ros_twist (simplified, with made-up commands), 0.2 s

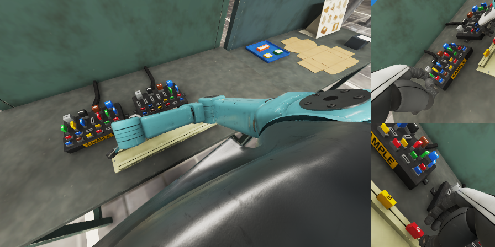R 421 -56 62, 0 -18 -98, 99 -15 3, 19, tips 15 30 124, 24 63 125, 6 64 125. L 365 302 238, 0 0 -100, -91 42 0, 0, tips 33 -78 95, 29 -110 121, 6 -40 64. Base. Camera 111 -42 527, 43 -33 -84, -61 -80 0

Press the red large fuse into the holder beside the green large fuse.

right_twist: {linear: {x: 0.003, y: 0.012, z: -0.008}, angular: {x: 0.00, y: 0.00, z: 0.00}}
right_gripper: {position: 0.019}
right_thumb: {thumb_x: 0.000, thumb_y: 0.000, thumb_z: 0.000}
right_index: {index_x: 0.000, index_y: 0.000, index_z: 0.000}
right_middle: {middle_x: 0.000, middle_y: 0.000, middle_z: 0.000}
left_twist: {linear: {x: 0.000, y: 0.000, z: 0.000}, angular: {x: 0.00, y: 0.00, z: 0.00}}
left_gripper: {position: 0.000}
left_thumb: {thumb_x: 0.000, thumb_y: 0.000, thumb_z: 0.000}
left_index: {index_x: 0.000, index_y: 0.000, index_z: 0.000}
left_middle: {middle_x: 0.000, middle_y: 0.000, middle_z: 0.000}
cmd_vel: {linear: {x: 0.000, y: 0.000}, angular: {z: 0.00}}
